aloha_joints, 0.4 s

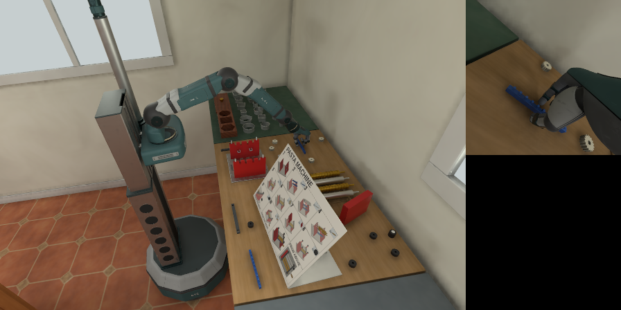R joints 2 65 73 5 6, 767 -5 19, 1 7 -100, 99 -12 0, 11, tips 15 29 124, 15 65 126, 6 43 75. Torso joints 727. Base. Camera 176 -1021 865, 15 77 -62, 97 -25 -8
[0.034, 1.130, 1.267, 0.094, 0.111, 0.11, 0.015, 0.029, 0.124, 0.015, 0.065, 0.126, 0.006, 0.043, 0.075, 0.727, 0.000, 0.000, 0.000]

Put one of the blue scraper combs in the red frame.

[0.035, 1.139, 1.263, 0.088, 0.110, 0.11, 0.015, 0.029, 0.125, 0.015, 0.065, 0.125, 0.006, 0.044, 0.074, 0.727, 0.000, 0.000, 0.000]
